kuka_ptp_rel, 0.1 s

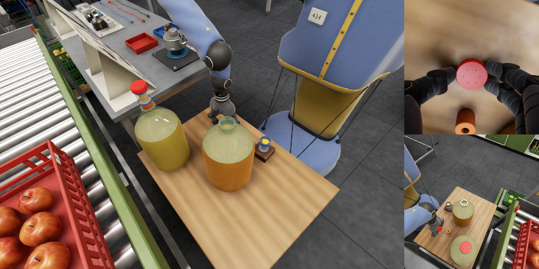R joints 108 31 -125 130 -61 -4 79, 552 -125 22, 0 0 -100, -25 97 0, 42, tips 0 -34 176, 15 30 178, -15 30 178. Torso joints 457. Camera 913 325 708, -30 -55 -78, -79 60 -12

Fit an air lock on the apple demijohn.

PTP_REL {A1 0.08, A2 0.00, A3 0.06, A4 -0.03, A5 -0.04, A6 0.13, A7 -0.01}
GRIP(25.0)
SET_thumb({thumb_x 0.0, thumb_y 2.5, thumb_z -1.3})
SET_index({index_x 0.0, index_y -2.6, index_z -0.4})
SET_middle({middle_x 0.0, middle_y -2.8, middle_z -0.3})
